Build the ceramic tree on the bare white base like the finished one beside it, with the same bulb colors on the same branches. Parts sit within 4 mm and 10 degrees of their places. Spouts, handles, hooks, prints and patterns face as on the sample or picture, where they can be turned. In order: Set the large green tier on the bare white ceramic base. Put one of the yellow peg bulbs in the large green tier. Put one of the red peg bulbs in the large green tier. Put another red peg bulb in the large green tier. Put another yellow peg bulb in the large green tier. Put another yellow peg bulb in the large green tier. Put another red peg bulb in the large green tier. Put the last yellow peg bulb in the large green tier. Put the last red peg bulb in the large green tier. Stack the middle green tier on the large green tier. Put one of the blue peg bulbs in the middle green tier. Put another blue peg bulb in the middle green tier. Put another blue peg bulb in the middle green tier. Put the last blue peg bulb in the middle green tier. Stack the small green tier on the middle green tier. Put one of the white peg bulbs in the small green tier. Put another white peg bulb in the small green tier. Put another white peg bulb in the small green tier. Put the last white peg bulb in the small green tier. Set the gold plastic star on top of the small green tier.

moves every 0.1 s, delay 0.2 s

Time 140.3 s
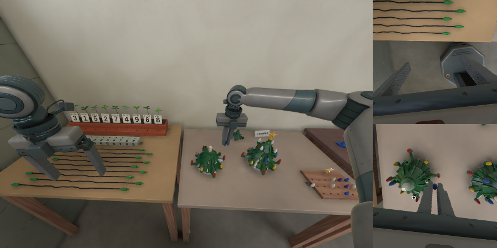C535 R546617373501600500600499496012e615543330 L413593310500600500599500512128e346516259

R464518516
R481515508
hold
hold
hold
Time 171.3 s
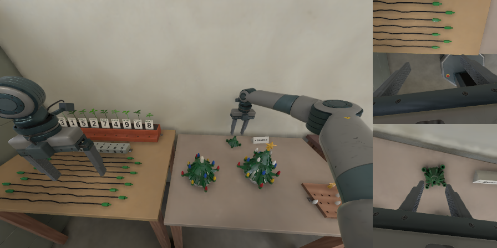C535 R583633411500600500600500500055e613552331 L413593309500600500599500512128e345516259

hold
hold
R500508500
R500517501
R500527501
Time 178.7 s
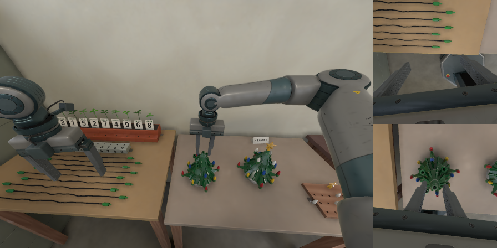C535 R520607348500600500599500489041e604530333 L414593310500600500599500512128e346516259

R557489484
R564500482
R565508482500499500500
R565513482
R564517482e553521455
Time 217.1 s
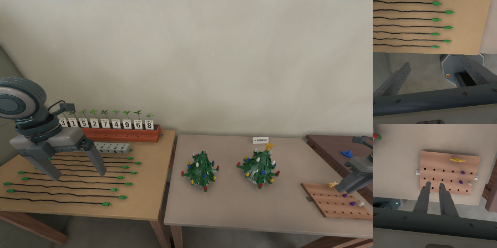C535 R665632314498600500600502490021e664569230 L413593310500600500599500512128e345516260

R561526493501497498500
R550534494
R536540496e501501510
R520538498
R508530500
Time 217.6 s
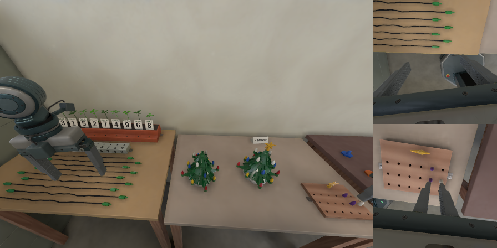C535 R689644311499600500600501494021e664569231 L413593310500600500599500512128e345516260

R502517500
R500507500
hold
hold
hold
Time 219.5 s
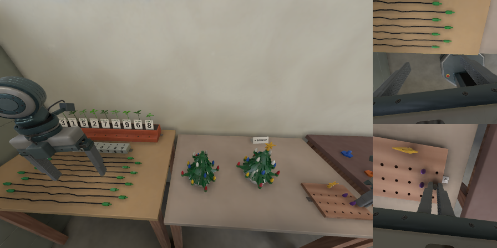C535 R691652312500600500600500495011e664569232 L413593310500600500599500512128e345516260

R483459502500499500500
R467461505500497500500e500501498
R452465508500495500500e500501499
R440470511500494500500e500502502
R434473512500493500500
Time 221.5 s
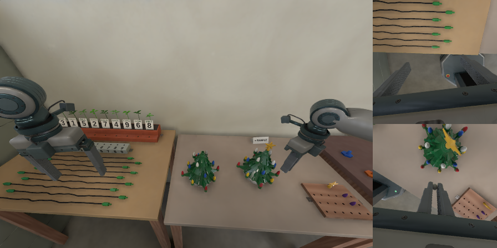C535 R596612330501600500589499546011e659550274 L413593310500600500599500512128e345516260

R429488512500488501500
R429490512500488501500e458472564
R429492512500488501500
R429496512500489501500
R429500512500490501500
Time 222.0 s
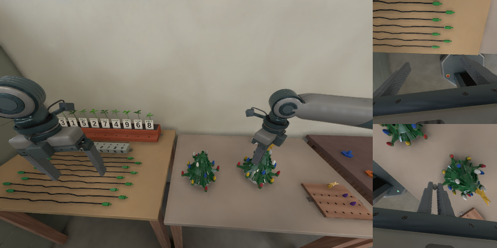C535 R566608335501600500578499562011e644538302 L413593310500600500599500512128e346516260

R430504512500491501500e442488554
R431508512500491501500e440491550
R437510510501493501500
R448510508501494501500
R465507505
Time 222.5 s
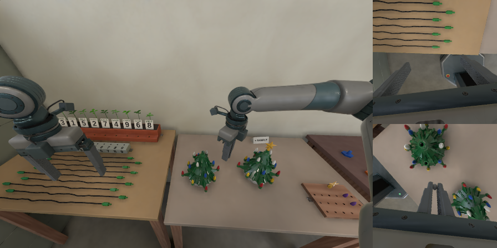C535 R537610341501600500569500572011e619532325 L413593310500600500599500512128e346516259

R482503502
hold
hold
hold
hold
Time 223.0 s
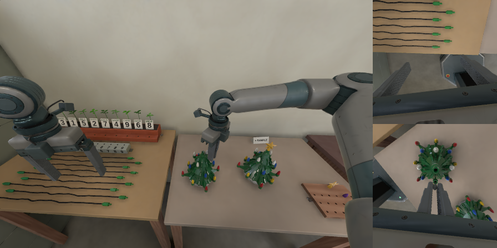C535 R528612342500600500567500574011e611533330 L413593310500600500599500512128e346516259

hold
hold
R502500499
hold
R502500499
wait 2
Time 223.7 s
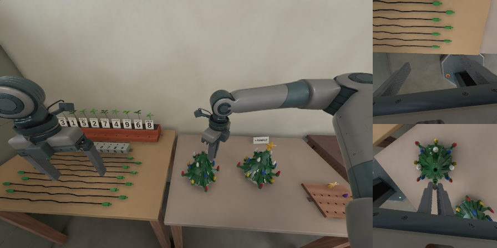C535 R528612342500600500567500574011e611533330 L413593310500600500599500512128e346516259

R501506500
R501513500
R501518499
R501518499
R501515499
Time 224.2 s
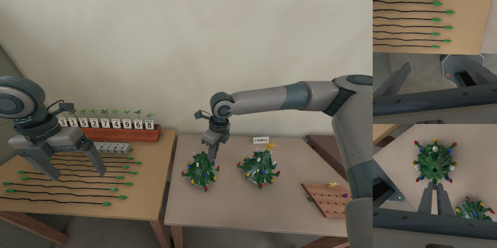C535 R528615343500600500567500574011e611535330 L413593310500600500599500512128e346516259

R501511499
hold
R500503499
R500501499
hold
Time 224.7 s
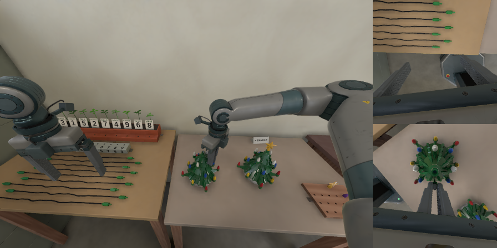C535 R528620343500600500567500574011e611538331 L413593310500600500599500512128e346516259

hold
hold
R501499499500500500520
hold
hold
hold
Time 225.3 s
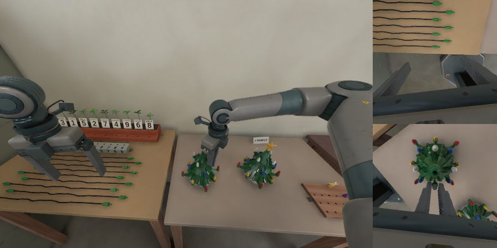C535 R528620342500600500567500574031e611538331 L413593310500600500599500512128e346516259

R501492499
R501480499e500487497
R509470497500499500500
R524469493500498500500
R542477489500496500500
R557487485500495500500
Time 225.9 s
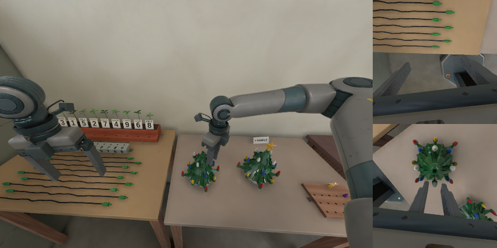C535 R530614342500600500567500574031e614533328 L413593310500600500599500512128e346516259

R567496483500494500500
R570502482500493500500e559513448
R570506482500491499500
R569508482500490499500
R569510482499490499500
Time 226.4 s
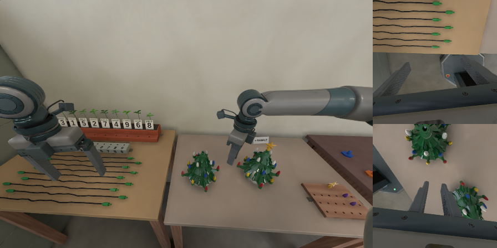C535 R554610336499600501560500580031e638537308 L413593310500600500599500512128e345516259

R569511482499490499500
R569512482500490499500
R569512481500489499500
R569513484500489499500
R569513488500489499500
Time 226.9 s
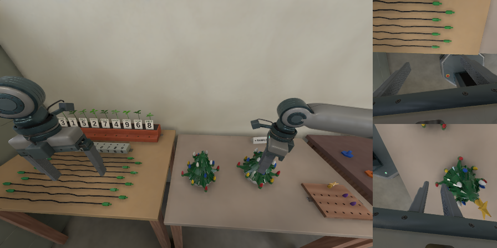C535 R583615329499600500548500588031e657549280 L413593310500600500599500512128e345516259

R569513493500489499500
R570513499500489499500
R570514503500489499500
R570514505500489499500e504513466
R570514505500489499500e503511471
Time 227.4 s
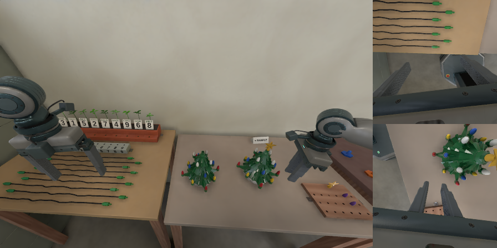C535 R613621326499600500533501595031e664558256 L413593310500600500599500512128e345516260

R570514506501489499500e501511479
R569515506501490499500
R569516507501491499500
R569517507501492499500
R569517507501492499500
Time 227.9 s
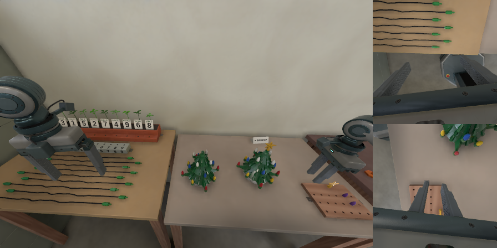C535 R643628328499600500517501598031e665562245 L413593310500600500599500512128e345516260

R566520506501493498500
R561522506501494498500
R547529505500496498500
R529538504
R512542503501499499500e498502513
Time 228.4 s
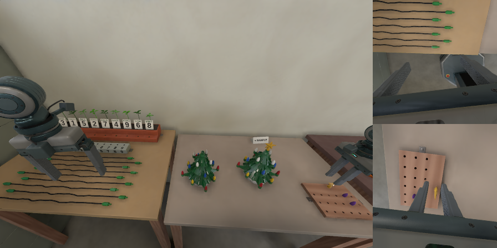C535 R671637330499600500507500600031e665561246 L413593310500600500599500512128e345516260

R503537501
R500525501
R499512500
hold
hold
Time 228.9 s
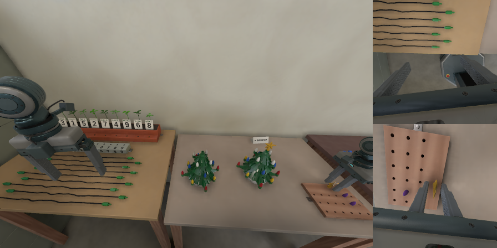C535 R676652331500600500506500600031e664562250 L413593310500600500599500512128e345516260

hold
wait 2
R498498499
hold
R498498499
hold
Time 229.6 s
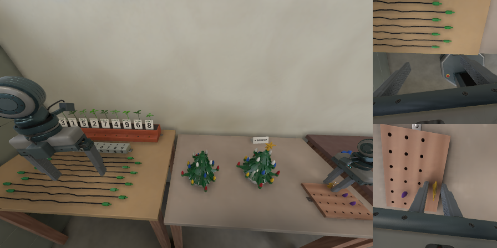C535 R676652331500600500506500600031e664562250 L413593310500600500599500512128e345516260

hold
R499498499500500500479
hold
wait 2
R499492499
R498480499
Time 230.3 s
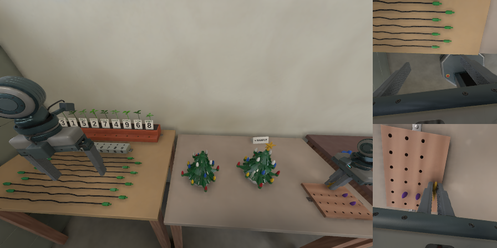C535 R676652331500600500506500600011e664562250 L413593310500600500599500512128e345516260

R489469499
R473462498500499500500
R457462498
R445465497500498500500
R440470496e500500499
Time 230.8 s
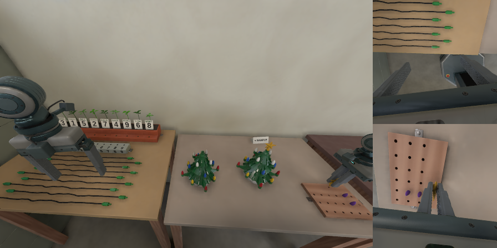C535 R670643331500600501505499600011e664562246 L413593310500600500599500512128e345516260

R437474496499498500500e500500503
R435476496499498501500e499499510
R433478496499497501500e499497515
R433479496500497501500
R433481496500497501500
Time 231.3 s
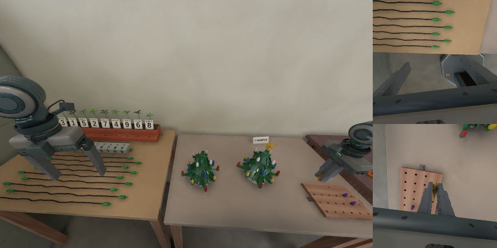C535 R645631330501600500502500600011e664562248 L413593310500600500599500512128e345516260

R433481496500497501500
R432482495499497501500
R432483496499497501500
R432484496499497501500
R432484499500497501500
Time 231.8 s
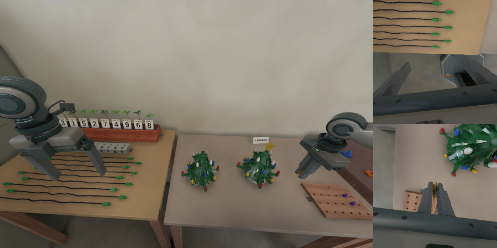C535 R617623329501600501498499600011e663557259 L413593310500600500599500512128e345516260

R432484502500496501500
R433483507500496501500e477475561
R434484511499496501500e472472564
R435483514499497501500e466470565
R435483516500497501500
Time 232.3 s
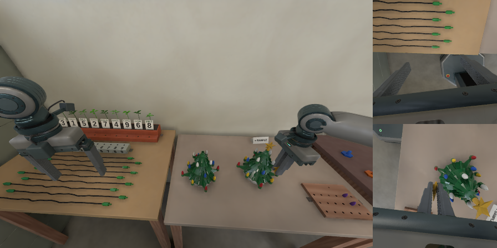C535 R589616330501600500493500600011e656548282 L413593310500600500599500512128e345516260

R435483517500497501500
R435484516500497501500
R435484516500497501500e450476555
R435484516500497501500
R435484516
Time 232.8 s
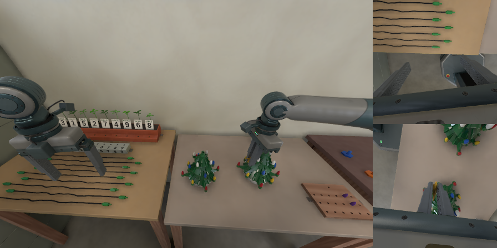C535 R562610337501600500489500599011e638537308 L413593310500600500599500512128e346516260

R436483516501498501500
R437484516501498501500
R437484516500497501500e441483535
R443486515
R453488512
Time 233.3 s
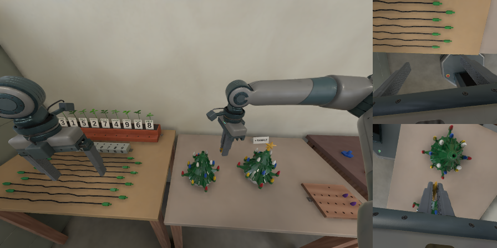C535 R534603344500600500485500599011e614529327 L413593310500600500599500512128e346516259

R469491508
R484495503
hold
R500499499
hold
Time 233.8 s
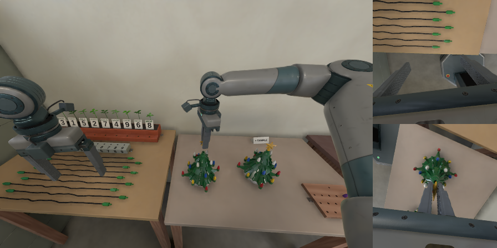C535 R519599349500600499484501599011e602526333 L414593310500600500599500512128e346516259

hold
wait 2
R502500499
R503500499
hold
hold
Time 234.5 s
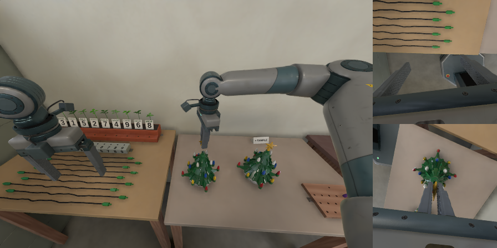C535 R519599349500600500484500599011e602526333 L413593310500600500599500512128e346516259

hold
hold
R501506499
R501512499
R501518499
R501518499
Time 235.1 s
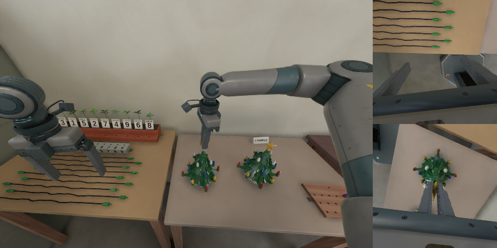C535 R519601349500600500484500599011e602527333 L413593310500600500599500512128e346516259

R501515499
R501511499
R501507499
hold
R501501499
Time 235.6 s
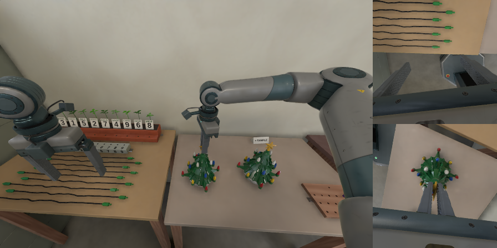C535 R519607349500600500483500599012e602531334 L413593310500600500599500512128e346516259

hold
hold
R501499499501500500540
R501499499501500500540
R501499499500500500540
R501499499500500500540
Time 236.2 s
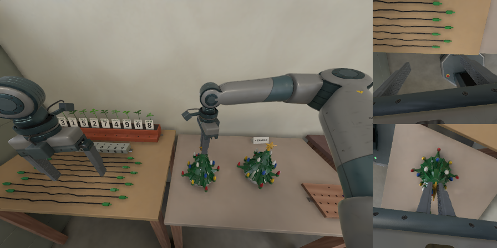C535 R519608349500600500483500599045e603531334 L413593310500600500599500512128e346516259

R500499499500500500540
R500499499500500500540
R500499499500500500534
hold
R507496500
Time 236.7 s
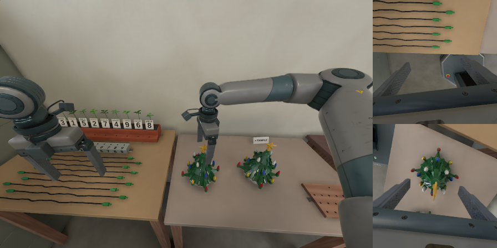C535 R519608349500600500484500599128e602531334 L413593310500600500599500512128e346516259

R517491502e513495492
R531485505
R545481507
R555481508
R561484509e546502470
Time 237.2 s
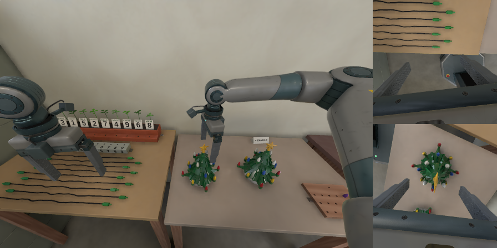C535 R527604350500600500483500599128e610529330 L414593310500600500599500512128e346516259

R563489509
R563493510
R557495509
R547497507
R531499504
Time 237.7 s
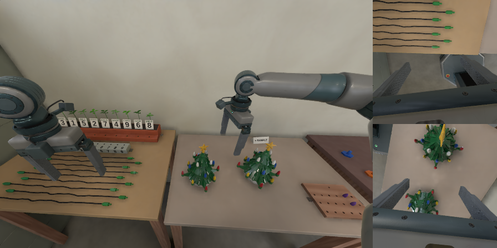C535 R553599354499600500483500599128e629532316 L413593310500600500599500512128e346516259

R516499502
hold
R501499500
hold
hold
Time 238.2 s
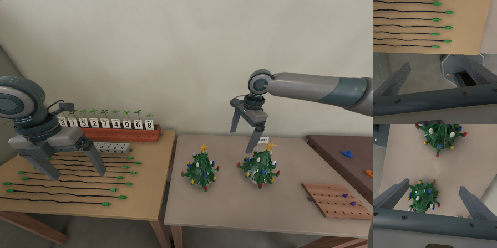C535 R561599356499600500483500599128e634534312 L413593310500600500599500512128e346516259

hold
hold
R499499499
hold
R499499499
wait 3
